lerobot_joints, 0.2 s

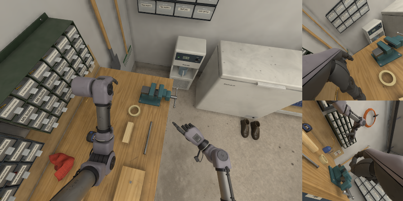R joints -15 17 108 100 -44 -105, 437 -144 1045, 67 44 -60, 21 67 72, 0, tips 33 78 94, 26 110 121, 5 40 64, -11 38 59, -27 36 54. L joints 24 -2 112 -1 -99 -1, 545 265 1199, 0 0 -100, -100 0 0, 71, tips 15 12 123, 26 -104 124, 5 -43 74, -11 -40 66, -27 -38 60. Torso joints 674. Base. Camera 223 8 1768, 46 6 -89, 12 -99 0
{"right_j1.pos": -15.1, "right_j2.pos": 16.6, "right_j3.pos": 108.3, "right_j4.pos": 99.7, "right_j5.pos": -43.6, "right_j6.pos": -104.8, "right_grip.pos": 0, "right_thumb_x.pos": 32.7, "right_thumb_y.pos": 78.3, "right_thumb_z.pos": 94.3, "right_index_x.pos": 26.5, "right_index_y.pos": 110.4, "right_index_z.pos": 121.3, "right_middle_x.pos": 5.0, "right_middle_y.pos": 39.9, "right_middle_z.pos": 64.1, "right_ring_x.pos": -11.2, "right_ring_y.pos": 37.6, "right_ring_z.pos": 58.7, "right_little_x.pos": -26.8, "right_little_y.pos": 36.1, "right_little_z.pos": 54.2, "left_j1.pos": 23.5, "left_j2.pos": -1.5, "left_j3.pos": 112.4, "left_j4.pos": -1.4, "left_j5.pos": -98.9, "left_j6.pos": -0.5, "left_grip.pos": 74, "left_thumb_x.pos": 15.0, "left_thumb_y.pos": 12.3, "left_thumb_z.pos": 123.0, "left_index_x.pos": 25.8, "left_index_y.pos": -104.4, "left_index_z.pos": 124.5, "left_middle_x.pos": 5.0, "left_middle_y.pos": -43.4, "left_middle_z.pos": 73.9, "left_ring_x.pos": -11.3, "left_ring_y.pos": -40.1, "left_ring_z.pos": 66.1, "left_little_x.pos": -27.0, "left_little_y.pos": -37.6, "left_little_z.pos": 59.9, "t1.pos": 674.2, "forward.pos": 0.0, "left.pos": 0.0, "turn_left.pos": 0.0}

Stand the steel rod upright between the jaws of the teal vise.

{"right_j1.pos": -15.0, "right_j2.pos": 17.0, "right_j3.pos": 108.2, "right_j4.pos": 99.9, "right_j5.pos": -43.6, "right_j6.pos": -104.7, "right_grip.pos": 0, "right_thumb_x.pos": 32.6, "right_thumb_y.pos": 78.4, "right_thumb_z.pos": 94.3, "right_index_x.pos": 26.4, "right_index_y.pos": 110.2, "right_index_z.pos": 121.5, "right_middle_x.pos": 5.0, "right_middle_y.pos": 39.9, "right_middle_z.pos": 64.0, "right_ring_x.pos": -11.0, "right_ring_y.pos": 37.7, "right_ring_z.pos": 58.6, "right_little_x.pos": -27.2, "right_little_y.pos": 36.2, "right_little_z.pos": 55.0, "left_j1.pos": 23.6, "left_j2.pos": -1.8, "left_j3.pos": 112.2, "left_j4.pos": -1.7, "left_j5.pos": -98.8, "left_j6.pos": -0.7, "left_grip.pos": 74, "left_thumb_x.pos": 15.0, "left_thumb_y.pos": 12.0, "left_thumb_z.pos": 123.1, "left_index_x.pos": 25.9, "left_index_y.pos": -104.4, "left_index_z.pos": 124.4, "left_middle_x.pos": 5.0, "left_middle_y.pos": -43.4, "left_middle_z.pos": 73.8, "left_ring_x.pos": -11.2, "left_ring_y.pos": -40.2, "left_ring_z.pos": 66.2, "left_little_x.pos": -26.7, "left_little_y.pos": -37.7, "left_little_z.pos": 59.8, "t1.pos": 674.2, "forward.pos": 10.4, "left.pos": -41.6, "turn_left.pos": 3.3}
